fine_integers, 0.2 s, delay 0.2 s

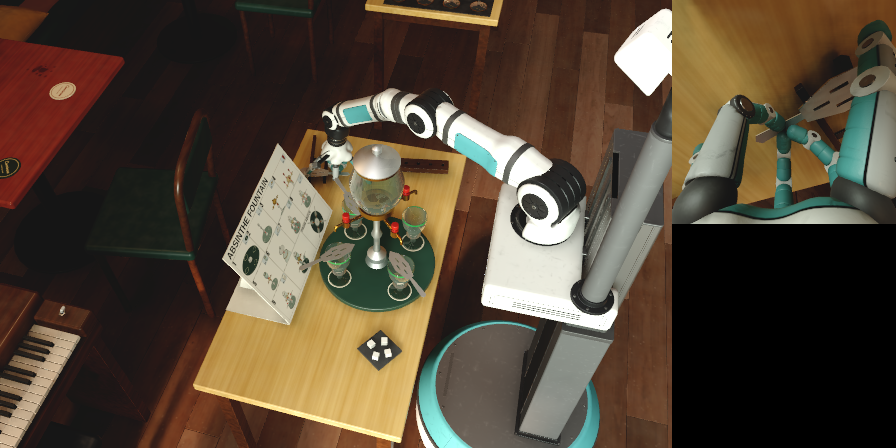R 677 -349 22, 5 1 -100, 21 -98 0, 7, tips 0 -11 132, 104 -34 136, 7 9 132, -7 10 132, -106 -34 134. Base. Camera 204 1054 1609, 21 -59 -78, -96 -27 -5
67735,-34857,2202,-31163,-3258,-805,685,0,-1105,13199,10450,-3369,13600,681,914,13212,-698,955,13218,-10607,-3441,13434,0,0,0

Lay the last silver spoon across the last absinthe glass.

62796,-33937,6773,-30984,-4519,-790,323,0,-966,13098,10464,-3363,13589,583,745,13069,-586,787,13116,-10621,-3435,13423,4,-3,0
